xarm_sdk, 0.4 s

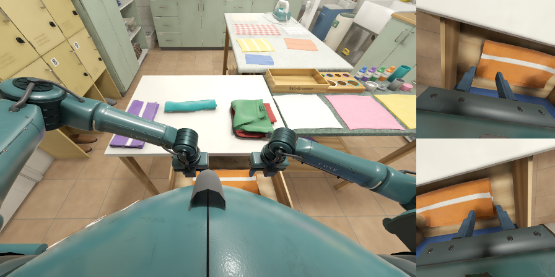R 357 -191 804, 4 3 -100, 1 -100 -3, 46. L 354 51 808, 5 -3 -100, 0 -100 3, 46. Base. Head 0 52. Camera 105 0 1335, 62 0 -78, 0 -100 0
right.set_servo_cartesian([357.2, -190.9, 804.3, -178.1, -2.5, 0.2])
right.set_gripper_position(357)
left.set_servo_cartesian([353.7, 51.2, 808.4, 178.1, -2.7, 0.3])
left.set_gripper_position(355)
base.move(0.0, 0.0, 0.0)
head.move(-0.1, 51.6)

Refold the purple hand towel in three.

right.set_servo_cartesian([356.2, -190.9, 811.3, -178.2, -2.4, 0.2])
right.set_gripper_position(361)
left.set_servo_cartesian([352.7, 51.2, 815.4, 178.0, -2.6, 0.4])
base.move(-0.1, 0.0, 0.0)
